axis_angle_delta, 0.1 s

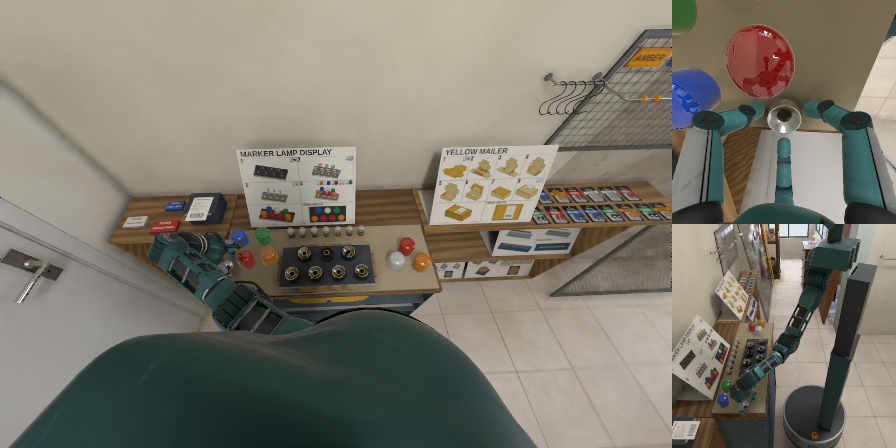R 223 516 44, 0 0 -100, -100 -3 0, 53, tips 0 -35 153, 30 17 153, -30 17 152. Base. Head 25 55. Camera 95 31 759, 51 24 -82, 43 -90 0

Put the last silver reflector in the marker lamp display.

position: 0.0 0.0 -0.8; rotation: 0.90 -0.44 -0.08 0.2; gripper: 4.1; thumb: 0.0 0.9 0.0; index: -0.8 -0.4 0.0; middle: 0.7 -0.4 0.0
base: 0.0 0.0 0.0
head: -0.1 0.0
